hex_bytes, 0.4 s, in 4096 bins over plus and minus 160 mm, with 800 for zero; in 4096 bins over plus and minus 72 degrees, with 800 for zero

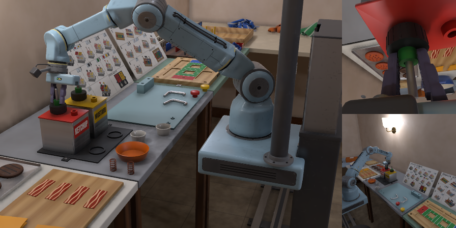R -387 525 1417, -11 95 -29, 94 0 -34, 22. Base. Camera 688, 0 38 93, 100 1 0

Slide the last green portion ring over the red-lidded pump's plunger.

8027FD806800800800893800800800
